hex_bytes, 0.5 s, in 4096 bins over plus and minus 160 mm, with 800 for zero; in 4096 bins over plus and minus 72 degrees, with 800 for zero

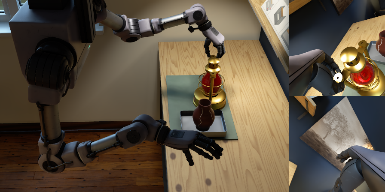R 173 928 851, 62 72 -32, 70 -69 -20, 96, tips 15 -12 123, 26 105 124, 5 106 125, -16 106 122, -40 102 103. L 304 995 1558, -1 100 0, -85 -1 53, 23, tips 16 -28 124, 22 -66 126, 5 -66 126, -12 -43 55, -28 -40 51. Base. Camera 1230, -1 62 78, 100 2 0

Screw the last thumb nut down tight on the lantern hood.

8008008008008008000008008008008008008008008008008008008008008008007F67E780180780E165B237F282C8048037C27F88007CA7F77FE81B8337FD80E827800800800
